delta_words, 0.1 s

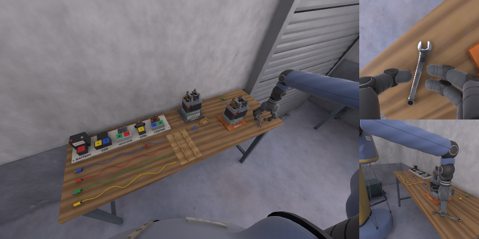R 627 770 697, 1 100 -1, -96 1 28, 25, tips 0 -25 159, 15 23 160, -15 23 160. Base. Head -4 47. Camera 800, 0 74 67, 100 1 0

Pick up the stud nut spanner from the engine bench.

R down 7 cw 8 close 1t500500500i500500500m500500500 B500500500 E501500
